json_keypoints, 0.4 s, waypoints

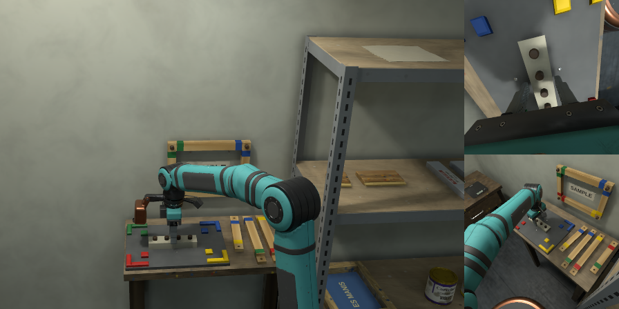R 510 478 850, -1 0 -100, -96 -29 1, 51. Base. Camera -1076 92 1882, 91 11 -40, 15 -99 5
{"arm": {"points": [510.6, 478.3, 969.6, 544.0, 489.0, 849.5, 475.8, 468.0, 849.8]}, "base": [0.0, 0.0, 0.000]}

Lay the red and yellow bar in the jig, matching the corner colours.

{"arm": {"points": [525.8, 401.2, 994.5, 557.8, 399.7, 874.2, 492.1, 403.2, 874.7]}, "base": [-0.1, 0.1, 0.000]}
